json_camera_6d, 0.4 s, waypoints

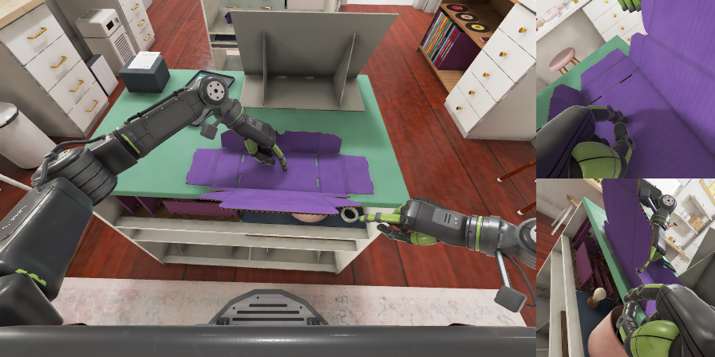R 260 118 502, -28 39 87, -77 -63 3, 0, tips 32 78 94, 29 110 121, 5 40 64, -10 38 59, -22 37 54. L -17 -42 630, 4 65 76, -99 -6 10, 0, tips 33 -78 94, 29 -110 121, 6 -40 64, -9 -38 59, -21 -37 55. Base. Head 0 55. Camera 1227, 0 -58 -82
{"right": {"position": [0.260, 0.118, 0.502], "rotation": [-0.565, 0.667, -0.485, -0.774, -0.632, 0.033], "gripper": 0.000, "thumb": [0.032, 0.078, 0.094], "index": [0.029, 0.110, 0.121], "middle": [0.005, 0.040, 0.064], "ring": [-0.010, 0.038, 0.059], "little": [-0.022, 0.037, 0.054]}, "left": {"position": [-0.017, -0.042, 0.630], "rotation": [-0.106, 0.755, -0.647, -0.994, -0.057, 0.096], "gripper": 0.000, "thumb": [0.033, -0.078, 0.094], "index": [0.029, -0.110, 0.121], "middle": [0.006, -0.040, 0.064], "ring": [-0.009, -0.038, 0.059], "little": [-0.021, -0.037, 0.055]}, "base": [0.000, 0.000, 0.000], "head": [0.000, 0.959]}

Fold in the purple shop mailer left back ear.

{"right": {"position": [0.258, 0.100, 0.512], "rotation": [-0.713, 0.572, -0.405, -0.665, -0.735, 0.132], "gripper": 0.000, "thumb": [0.032, 0.078, 0.094], "index": [0.029, 0.110, 0.121], "middle": [0.005, 0.040, 0.064], "ring": [-0.010, 0.038, 0.059], "little": [-0.022, 0.037, 0.054]}, "left": {"position": [-0.019, -0.036, 0.637], "rotation": [-0.100, 0.755, -0.648, -0.995, -0.079, 0.061], "gripper": 0.000, "thumb": [0.033, -0.078, 0.095], "index": [0.026, -0.101, 0.124], "middle": [0.006, -0.040, 0.064], "ring": [-0.010, -0.038, 0.059], "little": [-0.021, -0.038, 0.055]}, "base": [0.000, 0.000, 0.000], "head": [0.001, 0.959]}
